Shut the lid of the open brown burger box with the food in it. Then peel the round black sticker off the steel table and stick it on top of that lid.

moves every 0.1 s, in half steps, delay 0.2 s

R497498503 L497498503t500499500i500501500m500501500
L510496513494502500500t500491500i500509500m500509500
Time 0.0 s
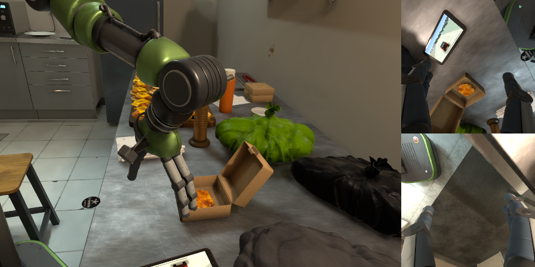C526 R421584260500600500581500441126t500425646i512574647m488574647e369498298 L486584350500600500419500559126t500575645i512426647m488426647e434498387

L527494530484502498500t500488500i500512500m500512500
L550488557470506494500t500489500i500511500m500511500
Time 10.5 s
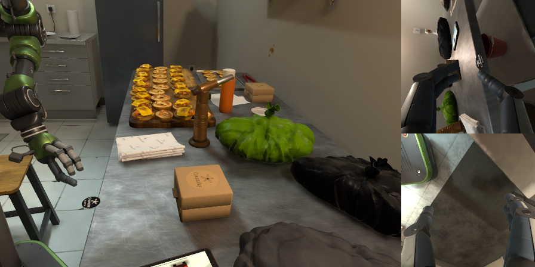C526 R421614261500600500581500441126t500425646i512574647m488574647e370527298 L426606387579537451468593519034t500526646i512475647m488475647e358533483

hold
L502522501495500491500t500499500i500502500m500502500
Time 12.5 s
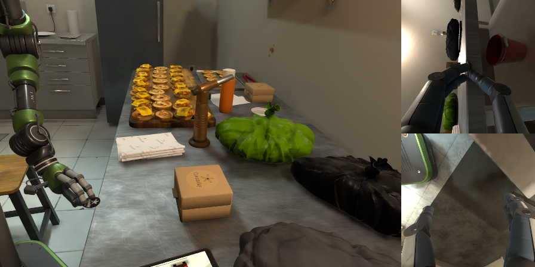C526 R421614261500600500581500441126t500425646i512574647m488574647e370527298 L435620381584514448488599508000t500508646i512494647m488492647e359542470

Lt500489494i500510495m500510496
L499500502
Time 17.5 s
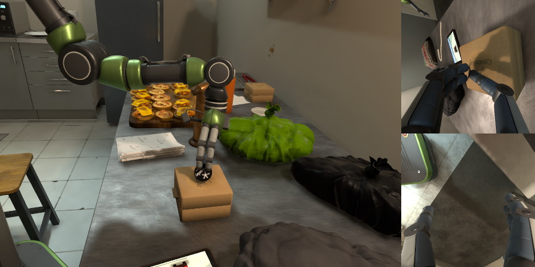C526 R421614261500600500581500441126t500425646i512574647m488574647e369528298 L510592384485568428514573567002t500511644i512491646m488491646e429542421

L497512501542500491500
L498506499545500490500
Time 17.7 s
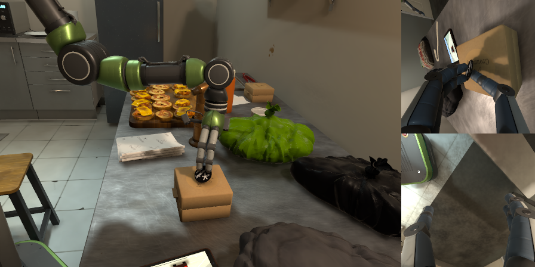C526 R421614261500600500581500441126t500425646i512574647m488574647e369528298 L510594385486573433515568571004t500512644i512491646m488491646e429542420

L497502497545500490500
L498500495545500490500
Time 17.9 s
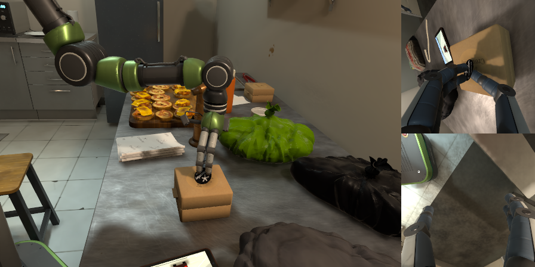C526 R421614261500600500581500441126t500425646i512574647m488574647e369528298 L510595385488581442517559579004t500512644i512491646m488491646e428542418

L496500494545500490500
L496498494545500490500
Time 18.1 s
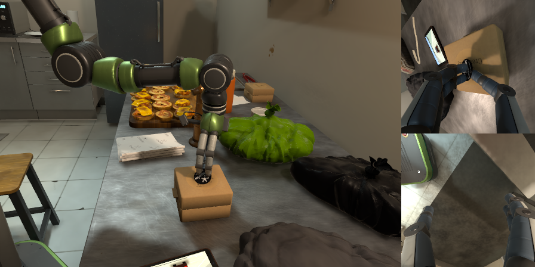C526 R421614261500600500581500441126t500425646i512574647m488574647e369528298 L510596385490588453518548586004t500512644i512491646m488491646e427542415

L496498494544500492500t500499500
L496498494545500490500
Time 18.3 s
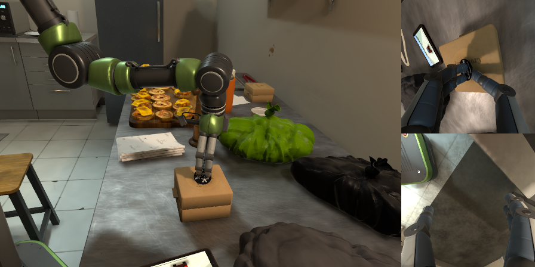C526 R421614261500600500581500441126t500425646i512574647m488574647e369528298 L510596385493593464519536591004t500512644i512491646m488491646e427542412

L497500492545500490500
L497500492545500490500
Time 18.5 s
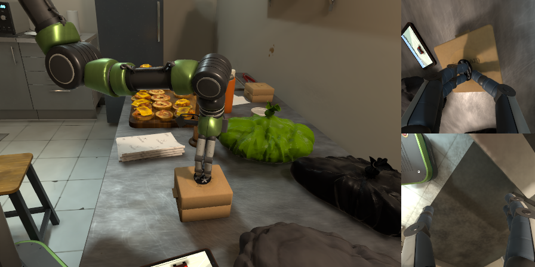C526 R421614260500600500581500441126t500425646i512574647m488574647e369528298 L510596384495597476520524595004t500512644i512491646m488490646e427541409

L497500492542500491500
L496506494540500492500m500501500
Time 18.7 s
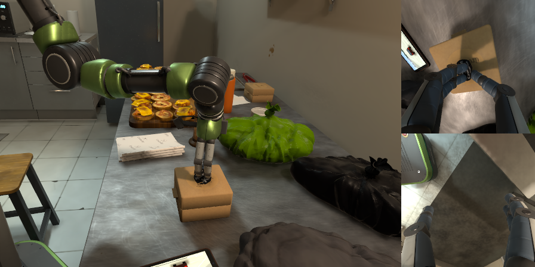C526 R421614260500600500581500441126t500425646i512574647m488574647e369528298 L509596384498599489520512597004t500512644i512491646m488490646e427541406

L497510497533500492500t500502499i500495500m500496500
L497510501524500495500t500503500i500493501m500495501
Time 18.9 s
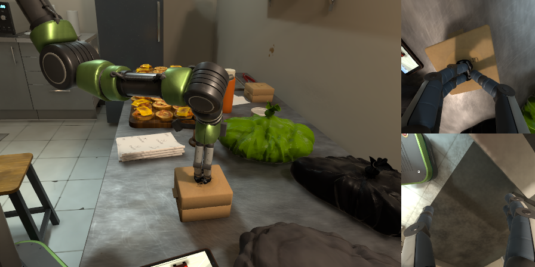C526 R421614260500600500581500441126t500425646i512574647m488574647e369528298 L509596384500600500521500598005t500512645i512491646m488490646e428539403

L500510506t500505500i500490501m500491501
L500506511t500506500i500488502m500490502
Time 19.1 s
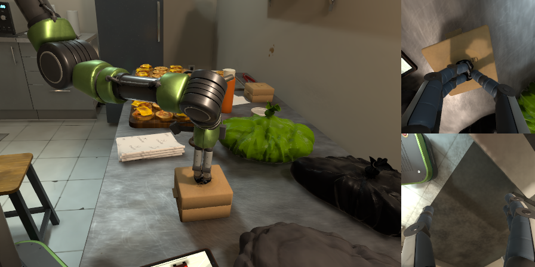C526 R421614260500600500581500441126t500425646i512574647m488574647e369528298 L509596383503599510520490597007t500514645i512491645m488490645e428539401

L501506513t500509500i500484503m500487502
L499502513t500510501i500485504m500486503
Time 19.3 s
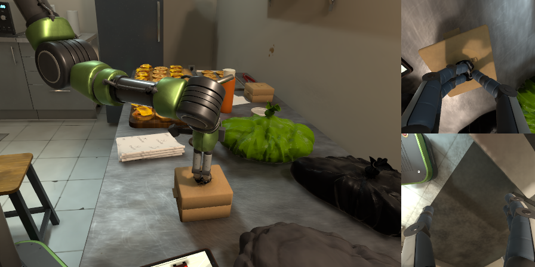C526 R421614260500600500581500441126t500425646i512574647m488574647e369528298 L509597384504599513520486597009t500516645i512490644m488489644e428539401

L499502513t500510501i500485503m500486503
L497502512t500508501m500489502
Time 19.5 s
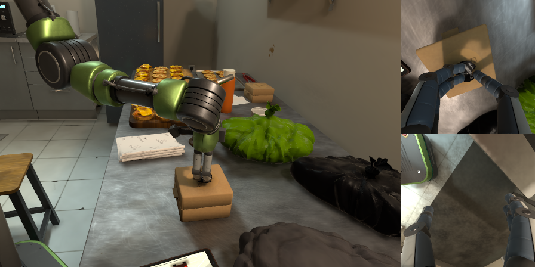C526 R421614260500600500581500441126t500425646i512574647m488574647e369528298 L510597384504599513520486597021t500521645i512482645m488483645e428539401

L499504513t500509500i500488501m500488501
L499504513t500501500m500495500
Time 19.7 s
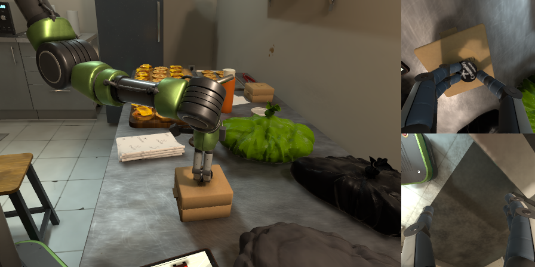C526 R421614260500600500581500441126t500425646i512574647m488574647e369528298 L510596385504599513520486597032t500526645i512476646m488476647e428539401

L499504513i500496501m500499500
L498504510t500490498i500507499m500508499
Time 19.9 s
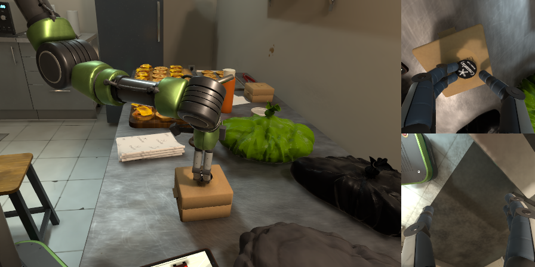C526 R421614261500600500581500441126t500425646i512574647m488574647e369528298 L510596386504599514520486597042t500531645i512472646m488471647e428539402

L498504510t500482495i500516497m500517496
Lt500481493i500519495m500519495
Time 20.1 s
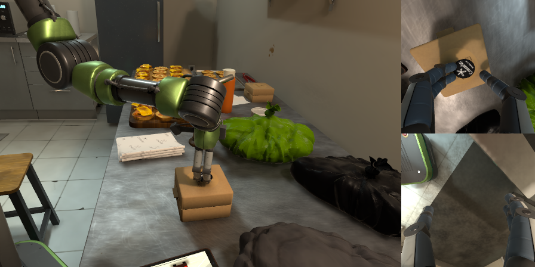C526 R421614260500600500581500441126t500425646i512574647m488574647e369528298 L510596387503599513520486597041t500529645i512470646m488471647e428539402

L498500506t500506502i500497501m500497501
Li500491503
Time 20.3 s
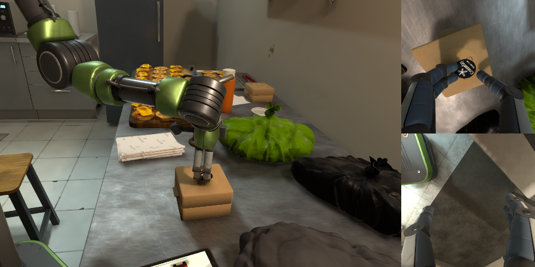C526 R421614260500600500581500441126t500425646i512574647m488574647e369528298 L510597387503599514520486597019t500517642i512480645m488481645e428539402

hold
Li500494501
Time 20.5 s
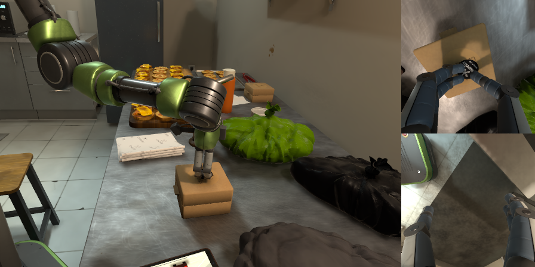C526 R421614260500600500581500441126t500425646i512574647m488574647e369528298 L510597388503599514520486597020t500518643i512481645m488482645e427539403

Li500495501
L499494502i500495501m500497500
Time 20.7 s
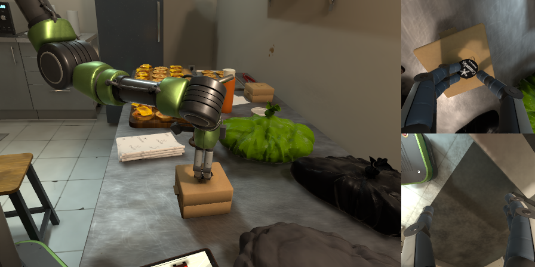C526 R421614261500600500581500441126t500425646i512574647m488574647e369528298 L510596388503599513520486597032t500526645i512478646m488476646e427539403

L500484506
L502480520
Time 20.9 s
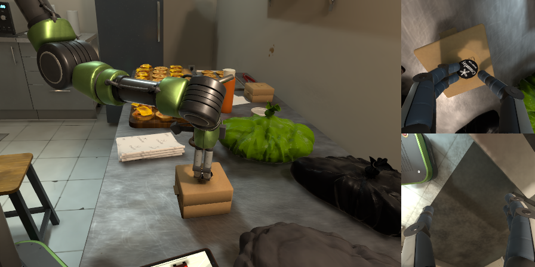C526 R421614261500600500581500441126t500425646i512574647m488574647e369528298 L510596388503599514520486597033t500527645i512477646m488476646e427539403

L505484545i500501500m500500501
L507496557m500501500
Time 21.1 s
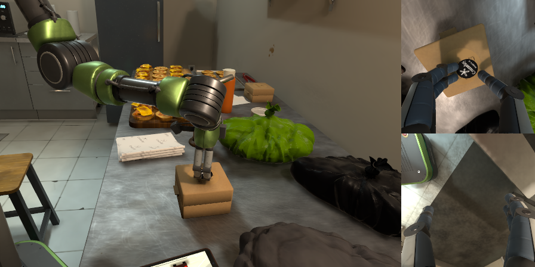C526 R421614260500600500581500441126t500425646i512574647m488574647e369528298 L510595388503599514520486597036t500527645i512473647m488474646e427540403

L507512552
L503518529
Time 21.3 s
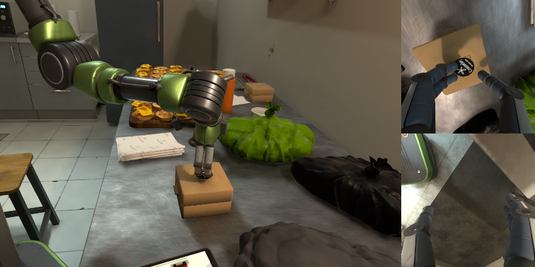C526 R421614260500600500581500441126t500425646i512574647m488574647e369528298 L511594391503599513520486597036t500527645i512473647m488473647e427540405

L498514504
L496506483
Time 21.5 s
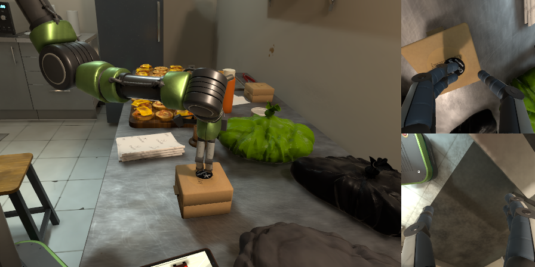C526 R421614261500600500581500441126t500425646i512574647m488574647e369528298 L512595396503599513520486597035t500527645i512474647m488474647e427541406

L493502474
L491502468
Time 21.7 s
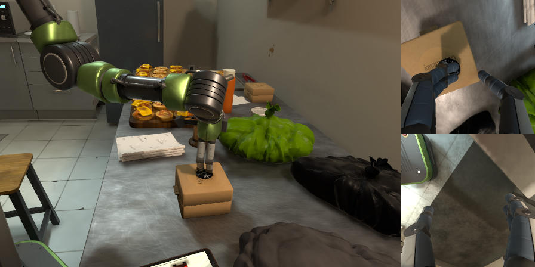C526 R421614261500600500581500441126t500425646i512574647m488574647e369528298 L512596396503599513520486597034t500527645i512476646m488475646e427541406

L491502468i500497501
L487484473498500499500t500503500i500493501m500494501
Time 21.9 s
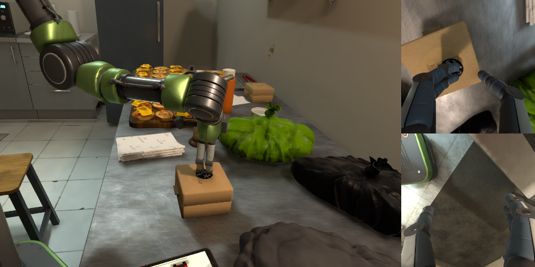C526 R421614260500600500581500441126t500425646i512574647m488574647e369528298 L512596394503599513520486597033t500527645i512477646m488476646e427540405

L483452482496504500500i500491501m500493501
L472418495495508496500t500505500i500490501m500492501
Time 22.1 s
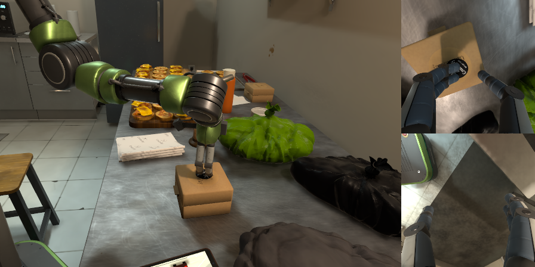C526 R421614260500600500581500441126t500425646i512574647m488574647e369528298 L511596391503599513520486597033t500527645i512477646m488476646e427540404

L455396505497514490500t500504500i500496500m500496500
L445394512501516487500t500504500i500498500m500497500
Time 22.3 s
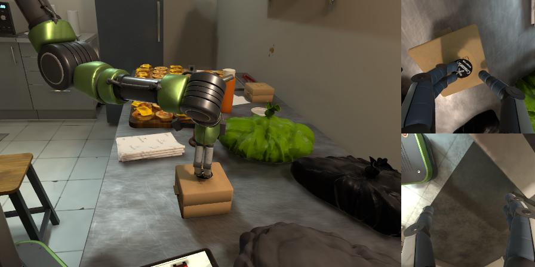C526 R421614260500600500581500441126t500425646i512574647m488574647e369528298 L510593390503599512521487597042t500529646i512470647m488471647e425541405

L447410513503516488500
L461434510504512491500
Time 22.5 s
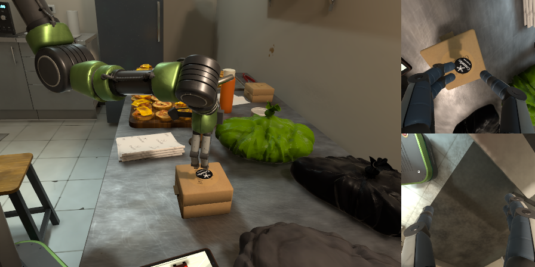C526 R421614260500600500581500441126t500425646i512574647m488574647e369528298 L507584390507599511525488596047t500532646i512467647m488468647e420544406

L478462506
L490484503
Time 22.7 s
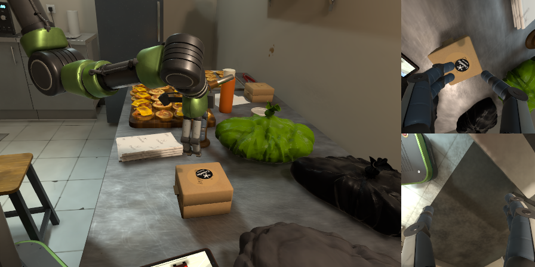C526 R421614261500600500581500441126t500425646i512574647m488574647e369528298 L503577391511599511529486595049t500533645i512467647m488467647e416546408

hold
hold
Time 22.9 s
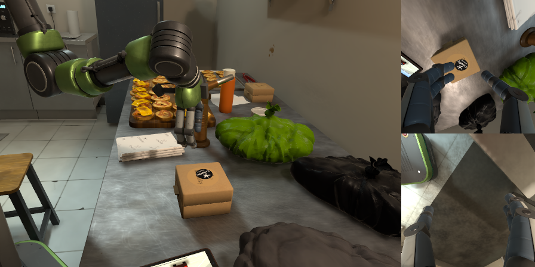C526 R421614260500600500581500441126t500425646i512574647m488574647e369528298 L501574392513598512530485594049t500534645i512467647m488467647e415547408

hold
hold
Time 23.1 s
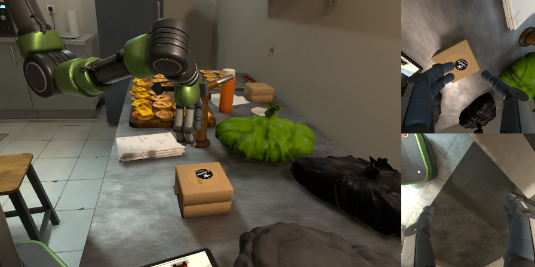C526 R421614260500600500581500441126t500425646i512574647m488574647e369528298 L501574392513598512530485594049t500534645i512467647m488467647e415547408

hold
hold
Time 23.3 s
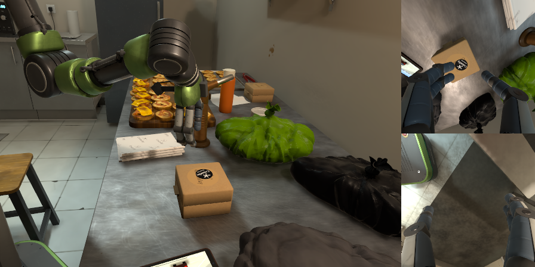C526 R421614260500600500581500441126t500425646i512574647m488574647e369528298 L501574392513598512530485594049t500534645i512467647m488467647e415547408

hold
hold
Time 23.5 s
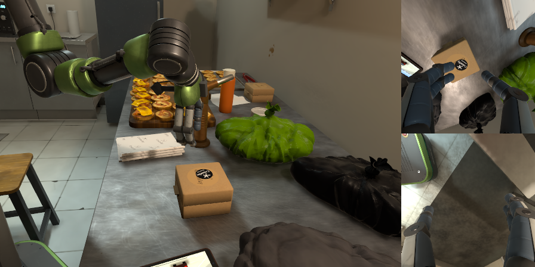C526 R421614260500600500581500441126t500425646i512574647m488574647e369528298 L501574392513598512530485594049t500534645i512467647m488467647e415547408

hold
L497498501
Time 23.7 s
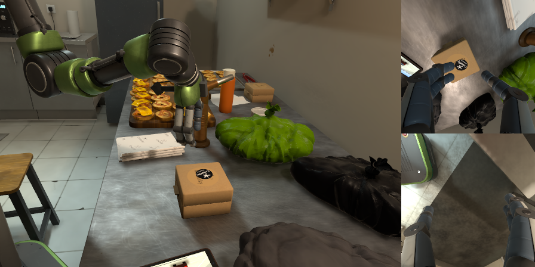C526 R421614260500600500581500441126t500425646i512574647m488574647e369528298 L501574392513598512530485594049t500534645i512467647m488467647e415547408

hold
hold
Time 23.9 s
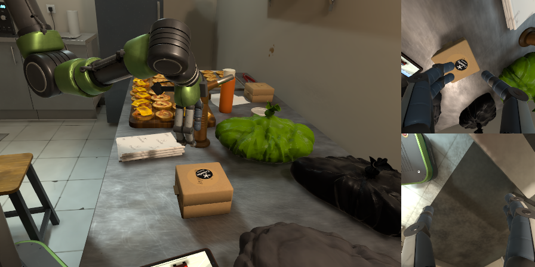C526 R421614260500600500581500441126t500425646i512574647m488574647e369528298 L501574392513598512530485594049t500534645i512467647m488467647e415547408

done
